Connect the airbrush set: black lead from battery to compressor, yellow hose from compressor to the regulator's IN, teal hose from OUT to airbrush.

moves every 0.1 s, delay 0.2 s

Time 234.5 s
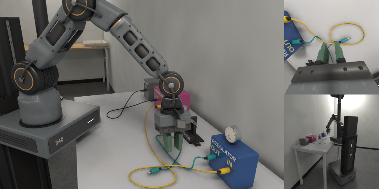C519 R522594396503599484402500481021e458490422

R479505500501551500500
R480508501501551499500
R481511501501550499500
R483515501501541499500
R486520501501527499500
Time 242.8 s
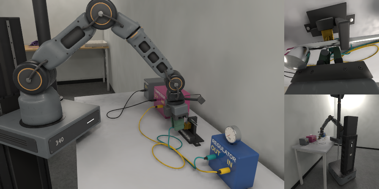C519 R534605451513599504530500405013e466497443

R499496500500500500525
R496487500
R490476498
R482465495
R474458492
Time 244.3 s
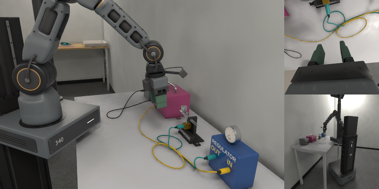C519 R514577444513599504530500405045e440476439

hold
hold
hold
hold
hold
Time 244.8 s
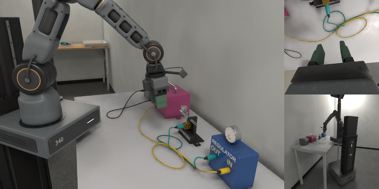C519 R515577444513599504530500405045e440477439

hold
hold
hold
hold
hold
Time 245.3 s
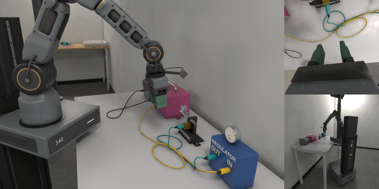C519 R515577444513599504530500405045e440477439

done
